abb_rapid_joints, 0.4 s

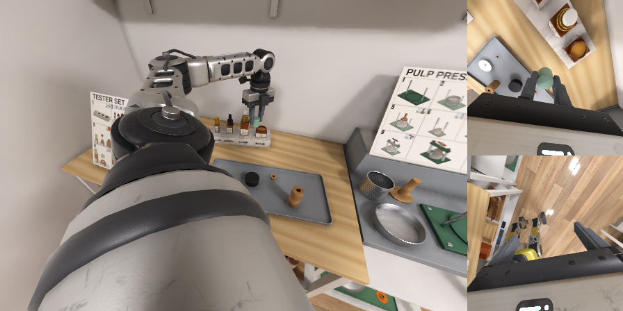R joints -4 121 31 125 -50 91 -135, 292 -278 362, 0 0 -100, 0 -100 0, 110. L joints 71 86 -71 79 89 -90 -92, 369 575 174, -1 0 -100, 100 10 -1, 30. Torso joints 478. Base. Head 68 43. Camera 71 77 516, 27 67 -69, 93 -38 0
T_ROB_R: MoveAbsJ [-3.9,121.2,31.1,124.8,-50.0,91.0,-134.9], vmax, fine, tool0;
T_ROB_R: g_MoveTo 110.0;
T_ROB_L: MoveAbsJ [70.6,86.4,-70.8,79.0,89.0,-90.0,-92.1], vmax, fine, tool0;
T_ROB_L: g_MoveTo 30.1;
Set_torso [477.7];
Set_base [0.0,0.0,0.0];
Set_head [68.0,43.3];

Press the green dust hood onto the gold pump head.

T_ROB_R: MoveAbsJ [-4.0,121.2,30.9,124.9,-50.2,90.8,-134.9], vmax, fine, tool0;
T_ROB_L: MoveAbsJ [80.9,77.8,-70.7,50.6,81.7,-97.5,-92.3], vmax, fine, tool0;
T_ROB_L: g_MoveTo 0.6;
Set_torso [478.9];
Set_head [67.9,43.3];
